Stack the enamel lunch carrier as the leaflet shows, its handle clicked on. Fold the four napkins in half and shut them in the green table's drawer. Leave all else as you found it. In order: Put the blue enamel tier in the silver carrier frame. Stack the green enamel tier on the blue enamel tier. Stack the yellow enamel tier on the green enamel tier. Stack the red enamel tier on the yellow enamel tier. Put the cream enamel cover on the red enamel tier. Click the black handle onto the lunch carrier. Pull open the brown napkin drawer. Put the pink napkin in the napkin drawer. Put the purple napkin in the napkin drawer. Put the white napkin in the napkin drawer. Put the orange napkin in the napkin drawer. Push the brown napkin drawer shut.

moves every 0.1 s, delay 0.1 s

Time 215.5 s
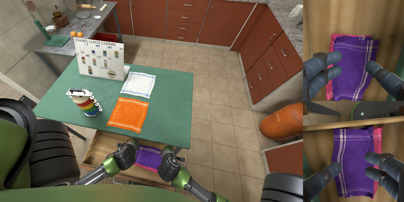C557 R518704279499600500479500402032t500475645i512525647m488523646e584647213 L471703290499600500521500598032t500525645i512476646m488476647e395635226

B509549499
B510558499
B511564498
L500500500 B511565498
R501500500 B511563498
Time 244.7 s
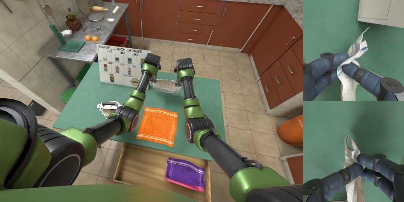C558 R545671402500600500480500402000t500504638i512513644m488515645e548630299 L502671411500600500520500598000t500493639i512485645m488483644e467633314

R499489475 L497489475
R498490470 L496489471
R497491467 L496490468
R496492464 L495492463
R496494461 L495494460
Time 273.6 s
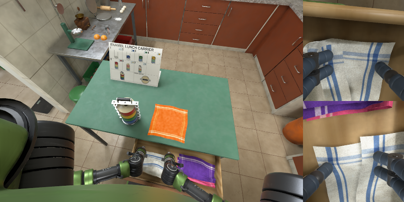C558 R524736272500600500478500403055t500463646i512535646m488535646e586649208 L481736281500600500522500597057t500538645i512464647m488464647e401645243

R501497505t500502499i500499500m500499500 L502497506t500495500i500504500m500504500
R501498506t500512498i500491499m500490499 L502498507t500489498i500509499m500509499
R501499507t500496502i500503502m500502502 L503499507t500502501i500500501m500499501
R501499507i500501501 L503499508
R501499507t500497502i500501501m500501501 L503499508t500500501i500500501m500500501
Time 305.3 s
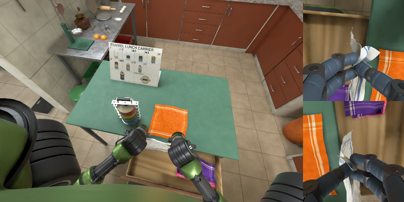C558 R529683287500600500478500403000t500494644i512504646m488502645e573651203 L486683297500600500523500597000t500509643i512498645m488500645e414649232

R501511503 L500510504
R501512500 L500511501
R500513498 L499512498
R500513496 L498513496
R500513495 L498513495
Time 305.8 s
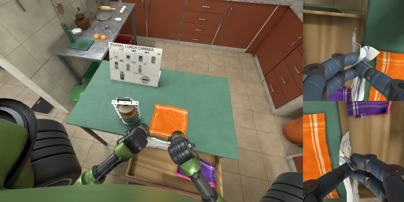C558 R529687288500600500478500403000t500494644i512504646m488502645e574651202 L486687298499600500523500597000t500509643i512498645m488500645e414649231

R500513493 L498512494
R499513492 L498512493
R499512491 L498512492
R499512490 L497512491
R499512489 L497512490
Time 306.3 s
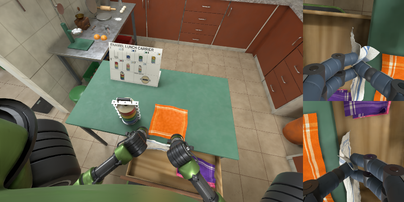C558 R529692286500600501478500403000t500494644i512504646m488502645e577650201 L485692296500600500523500597000t500509643i512498645m488500645e410647231

R499512489 L497512490
R499512489 L497512489
R499513488 L497512488
R498513487 L496512488
R498514486 L496513487
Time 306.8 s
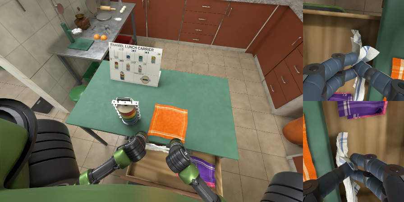C558 R528696282500600501478500403000t500494644i512504646m488502645e582648200 L484696291500600500523500597000t500509643i512498645m488500645e405645232

R498514485 L496514486
R498515485 L496515485
R498515484 L496514485
R498515484 L496514484
R498515484 L496514484
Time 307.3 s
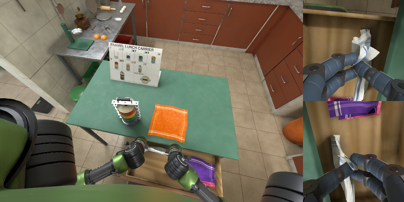C558 R526702276500600501478501403000t500494644i512504646m488502645e588646202 L483702286500600500523500597000t500509643i512498645m488500645e399643237

R498514484 L496514484
R498514484 L496514485
R498515484 L496515485
R497515484 L496515485
R497515484 L496515484
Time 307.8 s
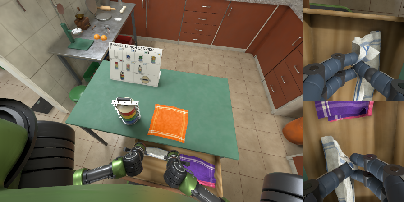C558 R525708270500600501478501403000t500494644i512504646m488502645e593645206 L482707280500600500523500597000t500509643i512498645m488500645e394641244

R498515484 L496514484
R498515484 L496514484
R498514484 L496514485
R498514484 L496515485
R498514484 L496514485
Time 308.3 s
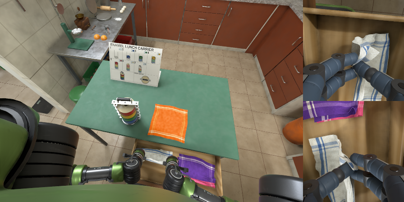C558 R523713263500600501478501403000t500494644i512504646m488502645e598645212 L480713273499600500523500597000t500509643i512498645m488500645e392641254

R498514485 L496513486
R499512487 L496511487
R499509490 L497509490
R500507493 L498507493500500500500
hold
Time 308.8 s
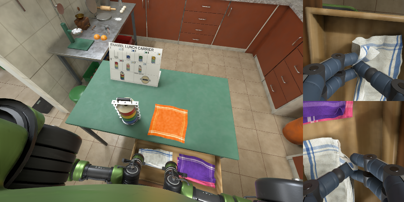C558 R522718258500600500478500403000t500494644i512504646m488502645e600645218 L479718268499600500523500597000t500509643i512498645m488500645e393641263

R501503497 L499502498
hold
hold
hold
R501500499 L499500499
R501499497 L499499498
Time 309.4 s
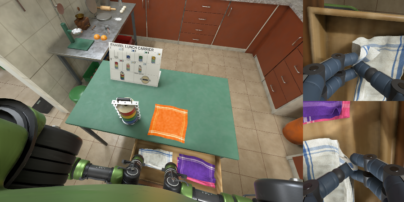C558 R522718257500600500478500403000t500494644i512504646m488502645e600645219 L479718267500600500523500597000t500509643i512498645m488500645e393641264

R500498495 L498498496
R500496493 L497496494
R499495492 L497495492
R499494490 L497493491
R499493490 L497493491
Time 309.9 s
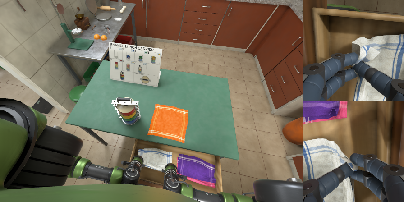C558 R521717255500600500478500403000t500494644i512504646m488502645e601645222 L478717265500600500523500597000t500509643i512498645m488500645e393640269

R500492491 L497492491
R500491493 L498491493
R500490495 L498489495
R500489497 L499488497
R501488498 L499488498
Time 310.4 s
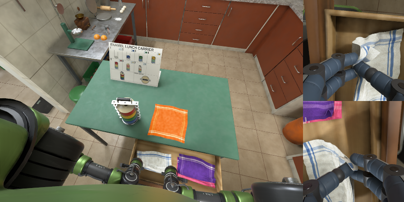C558 R521713252500600500478500403000t500494644i512504646m488502645e602644225 L478713262500600500523500597000t500509643i512498645m488500645e394640273

R501487498 L499488499
R501488498 L499488499
R501489499 L499488499
R501490499 L499489499
R501492499 L499492500
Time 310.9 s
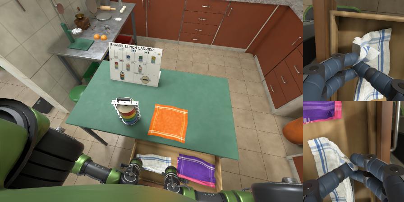C558 R521708252500600500478500403000t500494644i512504646m488502645e602644225 L477708262500600500523500597000t500509643i512498645m488500645e394639274

L499495500
R501498499
L499499499
hold
hold
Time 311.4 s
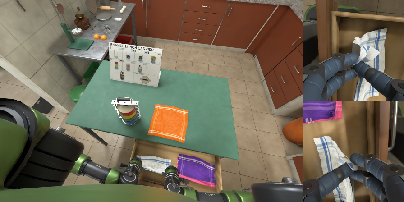C558 R521706252500600500478500403000t500494644i512504646m488502645e602644225 L477706262500600500523500597000t500509643i512498645m488500645e394639274

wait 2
L499501500
R501502500 L499502500
R500504501 L499504501
R500507502 L499507501
R500510503 L499510501
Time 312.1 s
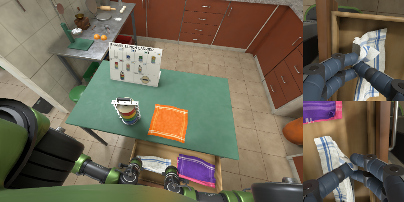C558 R521707252500600500478500403000t500494644i512504646m488502645e602644225 L477707262499600500523500597000t500509643i512498645m488500645e394639274

R501513505 L498513501
R501515506 L498515501
R500516506 L498517502
R500517507 L498517502
R501516508 L498517503
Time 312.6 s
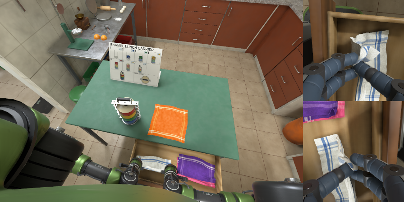C558 R521712255500600500478500403000t500494644i512504646m488502645e600645222 L477713263499600500523500597000t500509643i512498645m488500645e394640273

R501516509 L499516503
R502515510 L499516505
R502514511 L500515506
R502513512 L500514508
R502512512 L500513509
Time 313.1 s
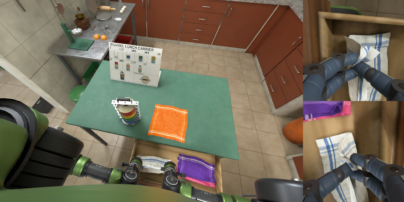C558 R521718259500600500478500403000t500494644i512504646m488502645e598646217 L477719265499600500523500597000t500509643i512498645m488500645e393640269

R502513513 L500513510
R502513513 L499513510
R503513513 L500513509
R503512512 L500513509
R503512511 L500513508
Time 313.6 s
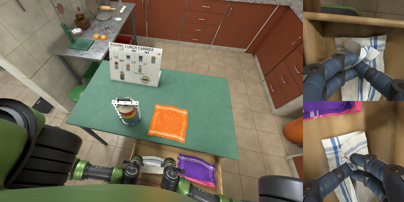C558 R522723265500600500478500403000t500494644i512504646m488502645e594647212 L477724269499600500523500597000t500509643i512498645m488500645e393641261

R502513511 L500512508
R502513510 L500512508
R502513509 L500512507
R502513508 L500512507
R502513508 L500511506
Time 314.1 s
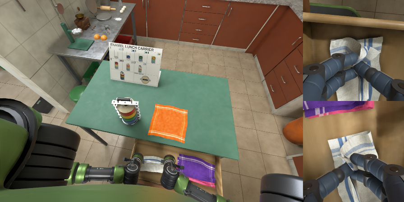C558 R522728269500600500478500403000t500494644i512504646m488502645e589648209 L478729272500600500523500597000t500509643i512498645m488500645e394642255

R502513508 L499511507
R502513508 L499511507
R502512507 L500511506
R502511506 L500510505
R502508505 L500507504
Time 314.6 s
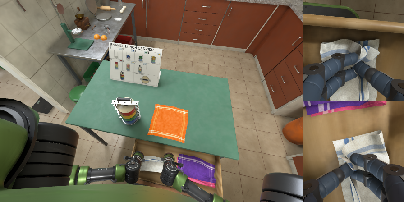C558 R523733272500600500478500403000t500494644i512504646m488502645e586649209 L478733275500600500523500597000t500509643i512498645m488500645e396643251

R501506503 L499505503
R501504502
hold
L499501500
hold
hold
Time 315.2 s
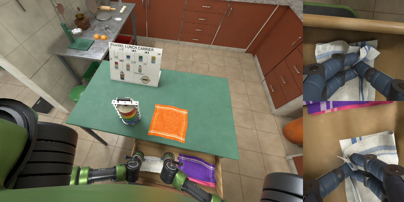C558 R523734273500600500478500403000t500494644i512504646m488502645e585650208 L478734276500600500523500597000t500509643i512498645m488500645e396643249

R501499499 L499499500
R501496499 L500496501
R502490498 L501491503
R503485498 L502486505
R503480498 L502481507
R503477498 L503478508
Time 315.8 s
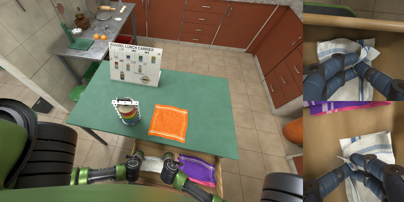C558 R523731273500600500478500403000t500494644i512504646m488502645e586649207 L479731277500600500523500597000t500509643i512498645m488500645e396643247

R503475497 L503476509
R503474497 L504476510
R503474499 L504475510
R504473501 L504474510
R504472505 L504472510
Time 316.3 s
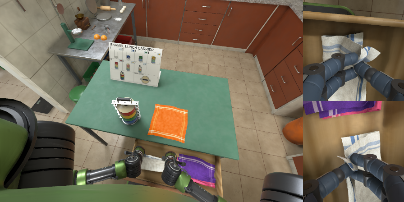C558 R524720272500600500478500403000t500494644i512504646m488502645e589647205 L480721280500600500523500597000t500509643i512498645m488500645e397642241

R504470507 L504471511
R504469510 L504469512
R505468511 L504468513
R505467512 L504467513
R505467513 L504467513
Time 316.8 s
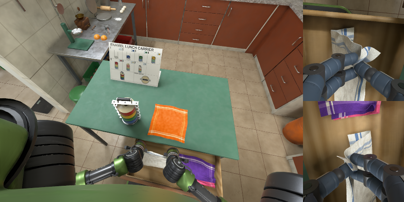C558 R526708276500600500478500403000t500494644i512504646m488502645e586647202 L482709285500600500523500597000t500509643i512498645m488500645e399643236

R505468513 L504467513
R505468513 L504468513
R505469513 L504468513
R505470512 L504469513
R504473513 L504471513
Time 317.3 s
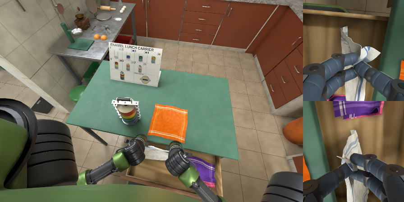C558 R528695281500600500478500403000t500494644i512504646m488502645e581648200 L484696290500600500523500597000t500509643i512498645m488500645e405645233

R503476512 L503474513
R503479512 L503477513
R503481512 L502480512
R503483512 L503482512
R503484512 L502484512
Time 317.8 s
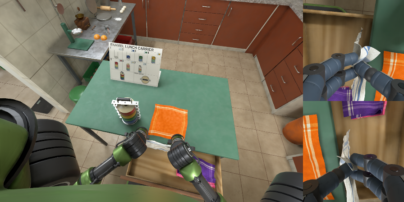C558 R529685286500600500478500403000t500494644i512504646m488502645e575651202 L486686296500600500523500597000t500509643i512498645m488500645e412648232

R503486510 L502486511
R502489508 L502488509
R501493505 L501491506
hold
R500500499 L500498500
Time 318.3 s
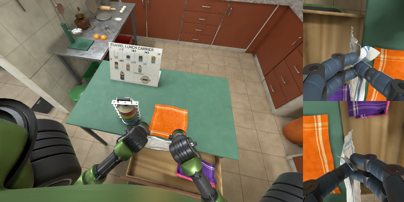C558 R530680289500600500478500403000t500494644i512504646m488502645e571652204 L486680299500600500523500597000t500509643i512498645m488500645e417650233

R500503497 L499501498
R499505494 L499504495
R499507492 L498506493
R498509490 L497509490
R498510489 L497509490
